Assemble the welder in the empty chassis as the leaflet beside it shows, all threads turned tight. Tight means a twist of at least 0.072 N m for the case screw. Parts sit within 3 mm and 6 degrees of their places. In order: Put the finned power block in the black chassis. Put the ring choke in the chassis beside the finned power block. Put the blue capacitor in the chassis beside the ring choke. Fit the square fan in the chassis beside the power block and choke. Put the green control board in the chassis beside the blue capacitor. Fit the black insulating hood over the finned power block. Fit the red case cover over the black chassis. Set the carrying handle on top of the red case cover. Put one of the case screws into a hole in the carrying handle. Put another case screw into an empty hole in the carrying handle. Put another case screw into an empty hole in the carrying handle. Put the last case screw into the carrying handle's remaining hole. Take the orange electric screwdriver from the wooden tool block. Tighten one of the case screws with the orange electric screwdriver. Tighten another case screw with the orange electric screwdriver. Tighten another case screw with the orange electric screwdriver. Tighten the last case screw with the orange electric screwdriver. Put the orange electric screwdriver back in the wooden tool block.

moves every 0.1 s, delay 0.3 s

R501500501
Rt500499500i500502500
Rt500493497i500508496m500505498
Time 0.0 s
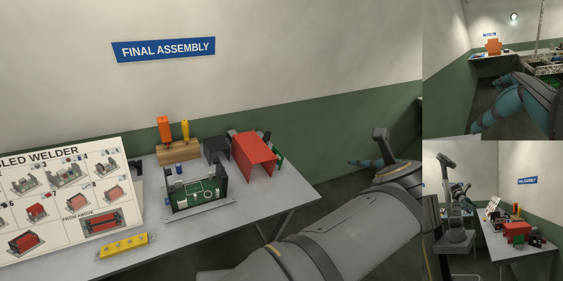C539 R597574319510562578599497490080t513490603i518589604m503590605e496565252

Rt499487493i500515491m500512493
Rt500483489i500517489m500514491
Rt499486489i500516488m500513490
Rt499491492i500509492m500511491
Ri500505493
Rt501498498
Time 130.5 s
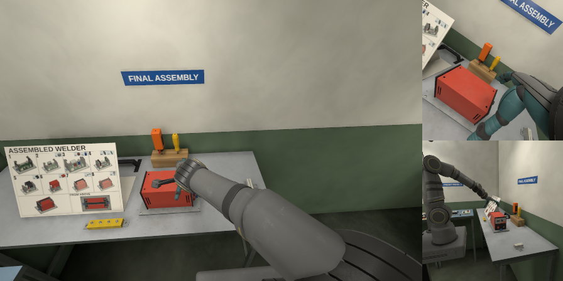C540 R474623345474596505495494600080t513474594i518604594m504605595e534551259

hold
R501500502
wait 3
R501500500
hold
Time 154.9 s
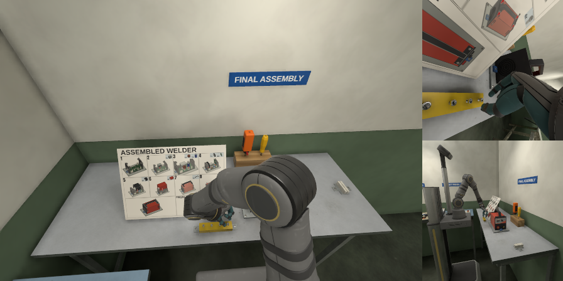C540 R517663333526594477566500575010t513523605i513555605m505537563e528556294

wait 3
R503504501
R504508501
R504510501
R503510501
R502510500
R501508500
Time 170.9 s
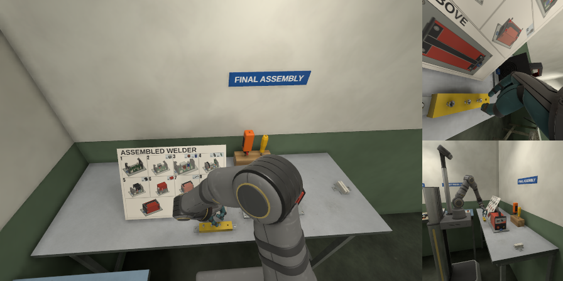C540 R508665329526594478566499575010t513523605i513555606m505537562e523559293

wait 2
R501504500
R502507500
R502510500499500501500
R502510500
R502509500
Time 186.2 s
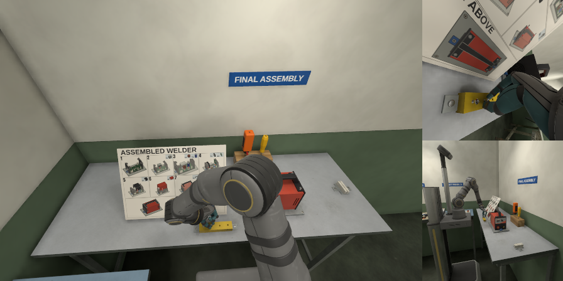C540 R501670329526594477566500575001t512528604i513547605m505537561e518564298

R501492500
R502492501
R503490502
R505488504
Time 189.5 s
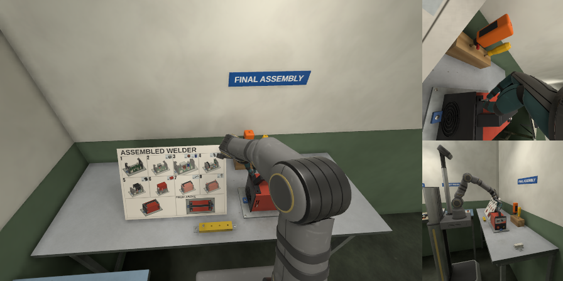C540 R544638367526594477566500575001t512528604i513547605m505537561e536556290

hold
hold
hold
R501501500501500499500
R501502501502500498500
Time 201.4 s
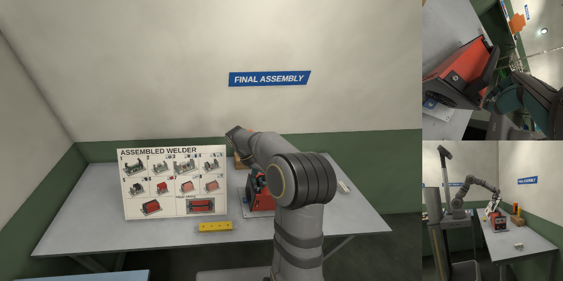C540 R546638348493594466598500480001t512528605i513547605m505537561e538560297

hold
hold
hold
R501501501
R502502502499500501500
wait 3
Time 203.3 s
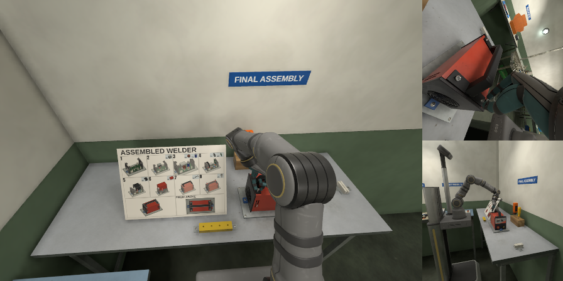C540 R546640349493594467598500480001t512528605i513547605m505537561e538560298

hold
hold
R500501500499500499500
R500503499
R500504499
R500504500
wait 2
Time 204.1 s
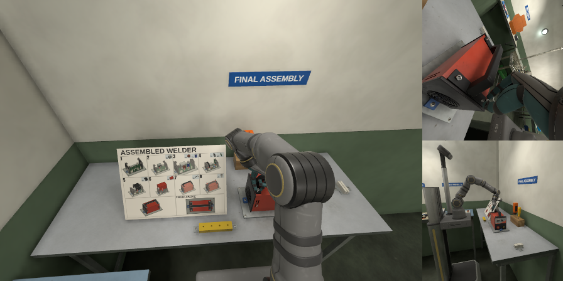C540 R546640348494594466598499480001t512528605i513547605m505537561e538560298

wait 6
Rt500501500i500499500
Rt500499500i500501500
Rt500498500i500502500
Rt500497500i500503500
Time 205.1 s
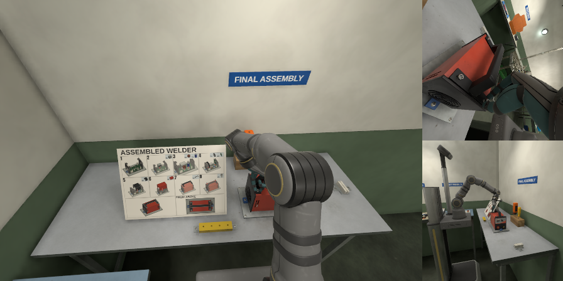C540 R546641348494594466598499480001t512528605i513547605m505537561e537561299

Rt500496500i499504500
Ri499506500m500500501
Rt500499500
hold
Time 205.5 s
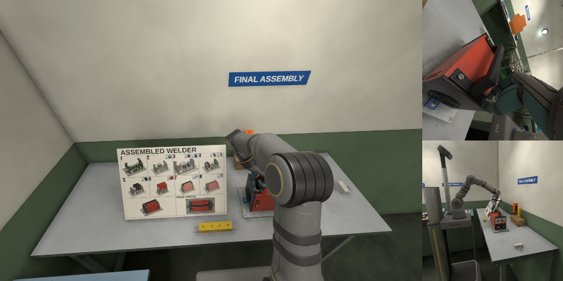C540 R546641348494594466598499480004t512526605i513549605m505537561e537561299

hold
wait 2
R501493500t500501500i500499500
R501487500
R501483500
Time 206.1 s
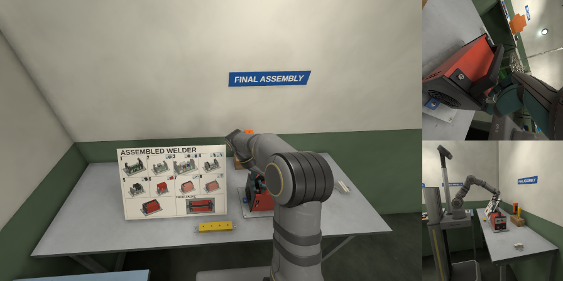C540 R546641348494594466598499480009t512524605i513554605m505537562e537561299

R501483500
R500488500
hold
hold
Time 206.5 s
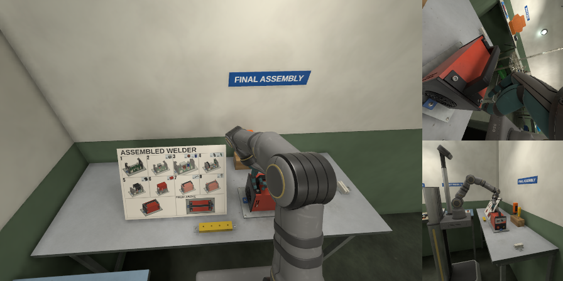C540 R546637348494594466598499481008t512524605i513553605m505537562e537560297

hold
Ri500501500
Rt500494501i500509500m500500504
Rt500476501i499528499m499510521
Rt500458494i500545491m497539534
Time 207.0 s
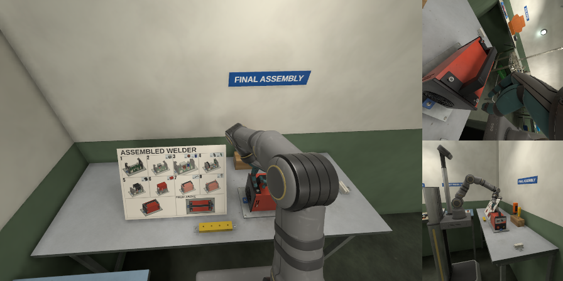C540 R546635348494594466598499480008t512525605i513553605m505537562e537559296

Rt500454486i502544486m498566525
Rt499466484i504527488m499564507
Rt500482487i504515490
Rt501493493i503506495
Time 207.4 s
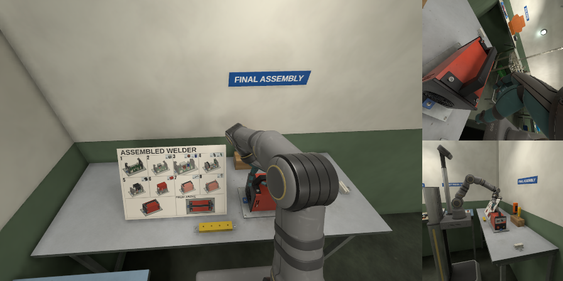C540 R546635348494594466598499480065t512495604i512588602m504557592e537559296

hold
R501499501t501502502i501496503m501497503
R502493506500499500500t500508507i501490508m500490507
R502487512501497500500t500511509i501489509m500487509
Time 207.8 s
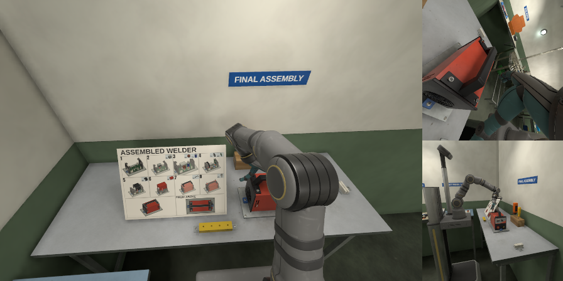C540 R546635348494594466598499480080t513470589i517609590m503610592e537559296

R502481517502493500500t500510507i500489508m500487508
R502479519502488499500i500487507m500488507
R502478520503483499500t500504502i500486506m500489505
R501479520504480500500t500504502i500488504m500489503
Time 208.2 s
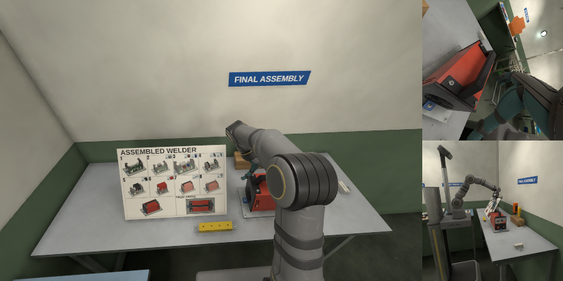C540 R546632351494594467598500483080t513477596i518600598m503600599e537559297

R500480519504478500500t500506503i500491502m500489501
R500480519505477500500t500507504i500492501m500489501
R500481520505477500500t500507503i500494500m500495500
R500482521505477501500t500511502i500495500m500495500
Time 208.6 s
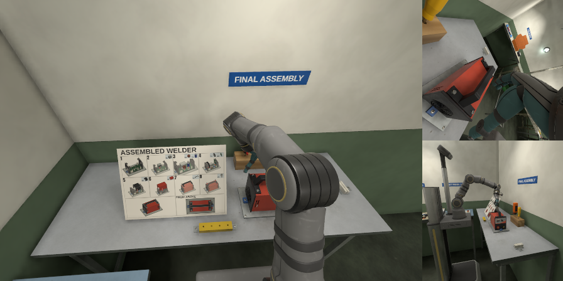C540 R547625358501595470600499503080t513484600i518585605m503586605e537559295

R500484522504478501500t500511502i500497500
R499485522504478502500
R498487523504478502500t500506500
R498488524504477502500
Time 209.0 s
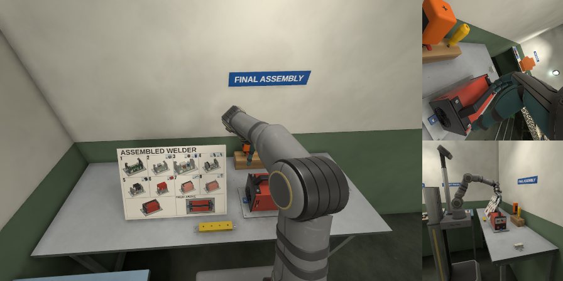C540 R547618365509597477595499531069t513495604i518577605m503577605e537556291

R499491525504477502500t499500500i500499500m500499500
R499493526504477503500t500499500
R499495526504478503500t500501500m501500500
R499496526504478503500m500501500
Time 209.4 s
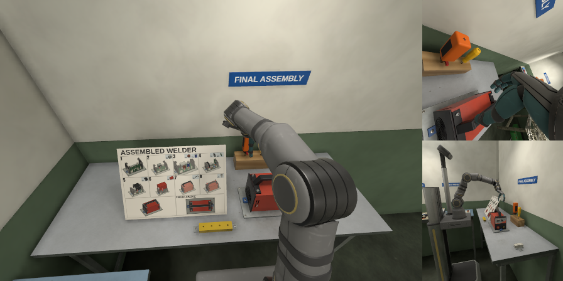C540 R546614373512598483585499552061t513502605i518576605m503576605e537555289

R499498526503478503500
R499499527503477503500
R500500527503477504500
R501501527503478504500
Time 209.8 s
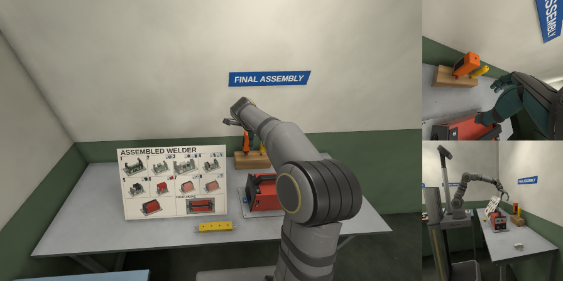C540 R546612383512599491565499576060t513503605i518575605m504576605e539555289

R501501527502478504500
R500502527502478504500
R501503527502477505500e520511517
R501503527502477505500e522514519
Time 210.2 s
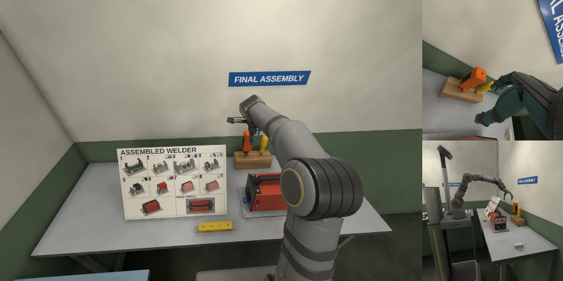C540 R545612393509600497542499591060t513503605i518575605m503576605e541556291

R502504527501478504500e523518522
R501505527501480504500
R501505527500484503500
R501506525500488503500
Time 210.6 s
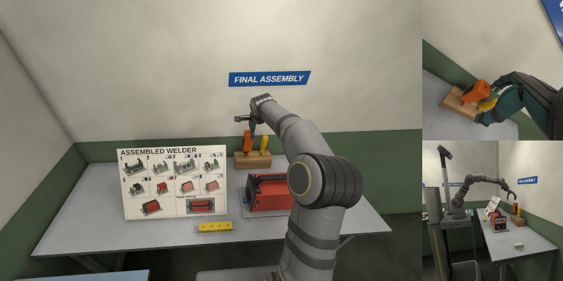C540 R546611406504600501515499599060t513503605i518575605m503576605e549559300

R501508519
R501509511501496501500
R501507505
hold
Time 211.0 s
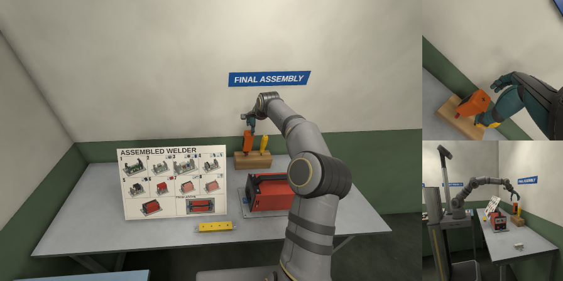C540 R546614415501600501496499600060t513503605i518575605m503576605e554567309

hold
hold
hold
hold
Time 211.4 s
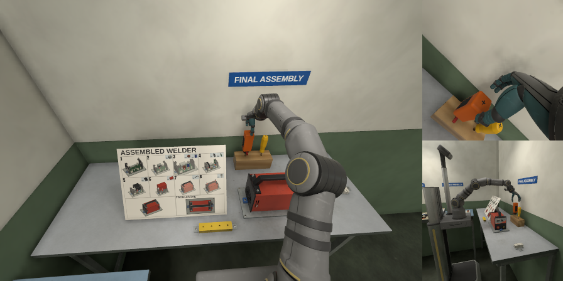C540 R546616417500600502494498600060t513503605i518575605m503576605e555570312

hold
R500506499500499500500
R500513498500498499500
R500521498
R500524498500498499500
R500526499
R500527499
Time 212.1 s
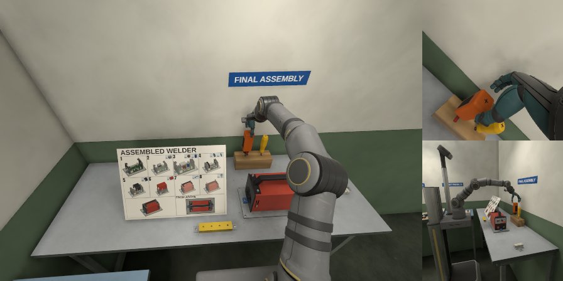C540 R546619417501600502492498600060t513503605i518575605m503576605e555570312

R500526499
R500523500
R500518500
R500513500
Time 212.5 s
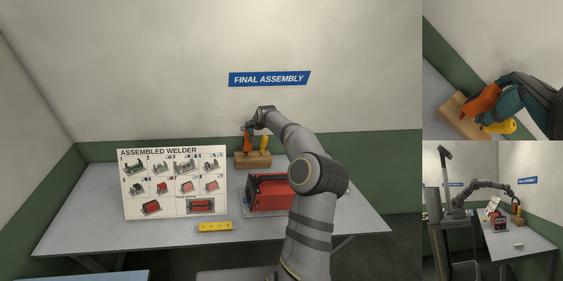C540 R546628416501600502491498600060t513503605i518575605m503576605e556571312

hold
hold
hold
Rt500502500m500497500
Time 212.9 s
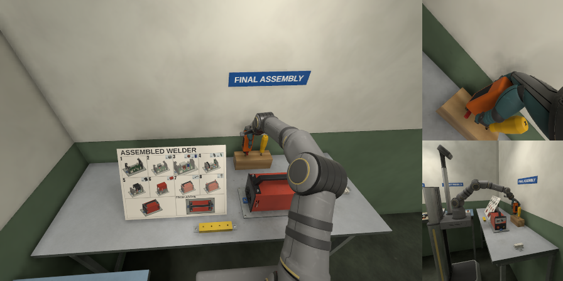C540 R546634416501600502491498600060t513503605i518575605m503576605e557572313

Rt500505500m500495500
Rm500495500
Rt500505500m500495500
Rt500504500m500495500
Rt500504500m500495500
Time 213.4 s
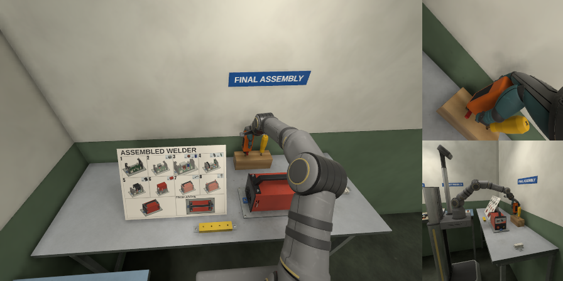C540 R546634416501600502491498600057t513505605i518575605m503574605e557572313

Rt500504500m500495500
Rt500504500m500495500
Rt500499500m500500499
Rt500509499i500492500m500496499
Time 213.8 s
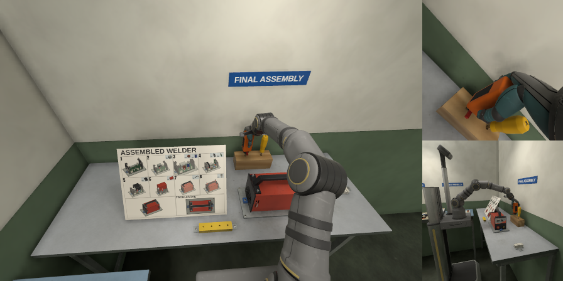C540 R546634416501600502491498600049t513510605i518575605m504568605e557572313

Rt501520496i500484499m500493498
Rt502528492i499480498m500489497
Rt502525493i500487499m500488497
Rt502529491i500486498m500484496
hold
